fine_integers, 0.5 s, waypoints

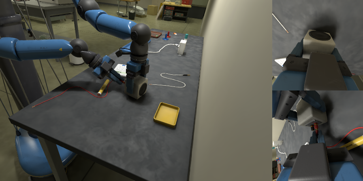R 530 20 37, 74 25 -62, -22 -79 -58, 8. L 612 7 39, 0 1 -100, -26 -97 -1, 79. Base. Camera 787 -541 406, -25 79 -56, 93 35 8
52980,1982,3660,-23912,6093,-9951,805,61240,745,3933,-31085,4093,-10,7913,0,0,0

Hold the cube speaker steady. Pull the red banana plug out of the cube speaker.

50705,2504,3589,-23943,6130,-9933,0,61264,801,3936,-31082,4134,-29,6300,6,-6,-2
